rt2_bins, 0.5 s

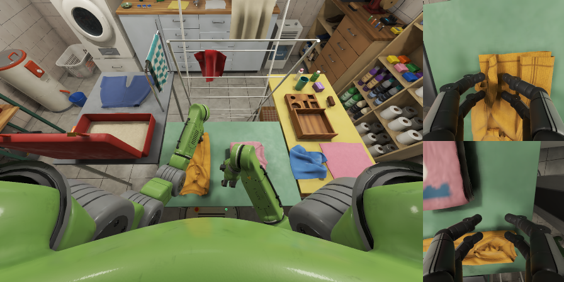R 264 -75 924, 0 11 -99, -100 9 1, 40, tips 19 -28 146, 18 28 147, -18 28 147, -18 -28 147. L 502 113 856, 0 23 -97, -1 -97 -23, 29, tips 18 22 147, 18 -22 147, -18 -22 147, -18 22 147. Base. Head 0 62. Camera 96 -1 1599, 47 0 -88, 0 -100 0

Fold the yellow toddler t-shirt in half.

0 128 128 128 128 128 128 174 128 128 128 128 128 128 128 128 128 128 128 128 125 126 144 109 125 151 186 128 130 128 128 126 128 128 125 128 128 130 128 128 128 128 128 128
